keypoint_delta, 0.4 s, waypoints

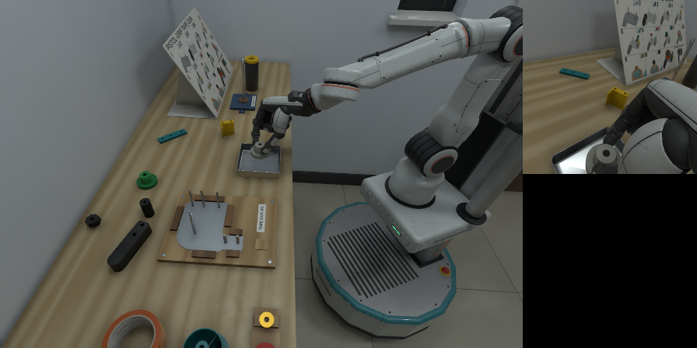R 9 549 688, -38 91 -20, -52 -3 85, 13, tips 21 43 177, 22 91 178, 10 64 89, -14 60 80, -31 60 72. Base. Camera 1481, 1 70 71, 100 -2 0

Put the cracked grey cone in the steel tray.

R500540500494499512508500490t501519495i502483495m500499500r500500500l501500500 B500500500
